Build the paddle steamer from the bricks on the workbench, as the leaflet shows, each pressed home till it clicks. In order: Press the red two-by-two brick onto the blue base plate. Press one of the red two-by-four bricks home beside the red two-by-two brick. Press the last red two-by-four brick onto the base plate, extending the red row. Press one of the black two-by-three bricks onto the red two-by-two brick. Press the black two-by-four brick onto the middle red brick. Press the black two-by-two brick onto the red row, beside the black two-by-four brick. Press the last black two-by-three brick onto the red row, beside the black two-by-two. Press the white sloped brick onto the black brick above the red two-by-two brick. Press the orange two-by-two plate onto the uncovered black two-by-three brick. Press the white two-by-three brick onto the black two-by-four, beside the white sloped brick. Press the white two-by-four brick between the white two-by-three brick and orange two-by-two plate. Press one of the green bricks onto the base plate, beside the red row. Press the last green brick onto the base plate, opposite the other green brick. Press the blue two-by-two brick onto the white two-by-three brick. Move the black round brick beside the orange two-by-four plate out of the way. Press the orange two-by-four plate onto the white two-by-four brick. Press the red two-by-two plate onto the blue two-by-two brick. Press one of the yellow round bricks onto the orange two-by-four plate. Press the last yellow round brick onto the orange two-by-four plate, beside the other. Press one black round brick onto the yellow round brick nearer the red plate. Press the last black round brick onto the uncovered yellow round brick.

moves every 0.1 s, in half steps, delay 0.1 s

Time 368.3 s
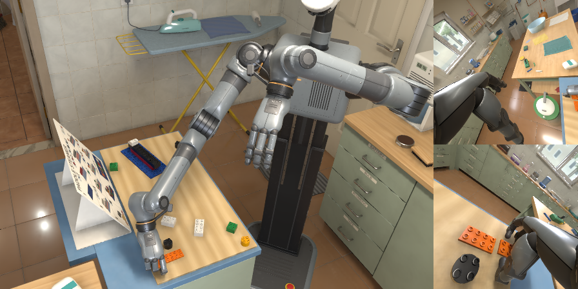C538 R466796462500600500530500405027t517517607i527576609m506544575r487540567e502718554 L538663455500600500534500594096t517513622i529394623m506393625r482393621e633638483

R500500500
Rt500503500i500495500
Rt500502500i500495500
Ri500495500
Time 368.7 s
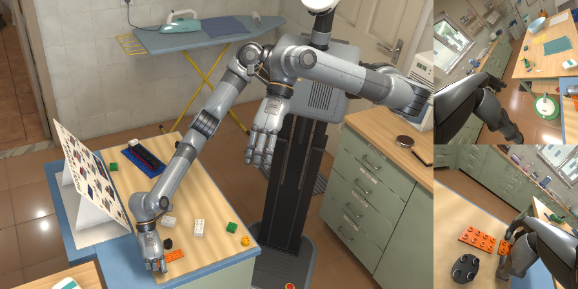C538 R466796462500600500530500405021t517521607i526572609m506544575r487540567e502717553 L538663455500600500534500594096t517513622i529394623m506393625r482393621e633638483

Rt500502500i500495500
Rt500503500i500495500
Rt500502499i500498499
Rt501509497i500492496m500500498r500500498
Rt502516494i499486492m500500497r500500497
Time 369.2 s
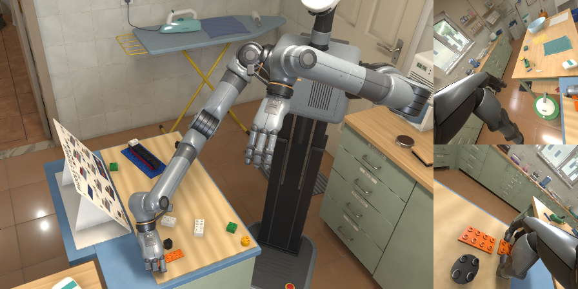C538 R466795462500600500530500405015t517523607i526566609m506544575r487540567e502717553 L538663455500600500534500594096t517513622i529394623m506393625r482393621e633638483

Rt502517494i499484492
Rt502519493i498482491m500500497r500500497
Rm500500497r500500497
Rm500500497r500500497
